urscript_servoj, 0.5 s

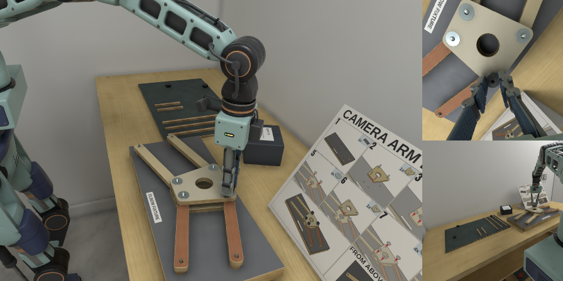R joints 37 64 -6 49 6 67 -2, 548 -429 101, 0 1 -100, 65 76 0, 23. Torso joints 440. Base. Camera 302 -897 541, 33 78 -53, 93 -36 5
servoj([0.6499, 1.1089, -0.1056, 0.8623, 0.1077, 1.1774, -0.0319])
rq_move(213)
set_torso([0.440])
set_base([0.000, 0.000, 0.0000])

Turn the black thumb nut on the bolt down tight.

servoj([0.5688, 1.1309, -0.3056, 0.8488, 0.2957, 1.2036, 1.0043])
rq_move(226)
set_base([0.000, 0.000, -0.0004])
